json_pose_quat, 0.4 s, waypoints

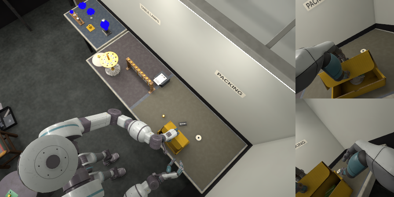R 629 -285 136, 80 57 -21, 60 -77 21, 26, tips 21 34 153, 30 81 155, 6 80 154. L 691 -99 182, 20 -7 -98, -96 -23 -18, 42, tips 22 -28 153, 30 -90 155, 6 -91 155. Base. Camera 427 -227 1711, 14 32 -94, 89 -46 -2
{"right": {"position": [0.629, -0.285, 0.136], "rotation": [0.124, -0.711, -0.317, -0.615], "gripper": 0.026, "thumb": [0.021, 0.034, 0.153], "index": [0.030, 0.081, 0.155], "middle": [0.006, 0.080, 0.154]}, "left": {"position": [0.691, -0.099, 0.182], "rotation": [0.036, -0.778, 0.620, -0.097], "gripper": 0.042, "thumb": [0.022, -0.028, 0.153], "index": [0.030, -0.090, 0.155], "middle": [0.006, -0.091, 0.155]}, "base": [0.000, 0.000, 0.000]}

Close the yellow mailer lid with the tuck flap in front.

{"right": {"position": [0.619, -0.333, 0.155], "rotation": [0.125, -0.710, -0.318, -0.616], "gripper": 0.025, "thumb": [0.021, 0.035, 0.153], "middle": [0.006, 0.079, 0.154]}, "left": {"position": [0.675, -0.102, 0.160], "rotation": [0.110, -0.767, 0.613, -0.154], "gripper": 0.040, "thumb": [0.021, -0.028, 0.153], "middle": [0.006, -0.089, 0.154]}}
